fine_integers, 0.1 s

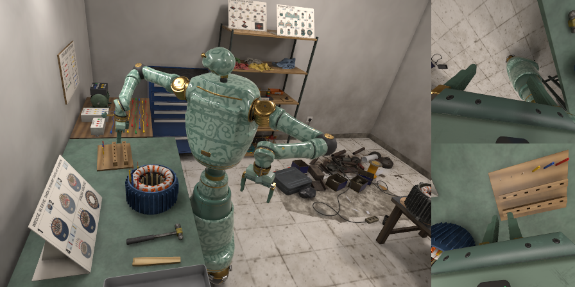R 305 -474 982, 10 -9 -99, -67 -74 0, 20. L 338 358 1040, 0 -1 -100, 0 -100 1, 110. Base. Camera 1245 584 1772, -78 -38 -49, -49 86 11
30518,-47350,98183,28804,-11071,1998,1982,33791,35832,103971,31356,44,-77,11000,0,0,0

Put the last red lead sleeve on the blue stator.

28748,-53012,96947,28499,-11675,2103,1982,33798,35834,103968,31364,42,-79,11000,-2,-6,-3
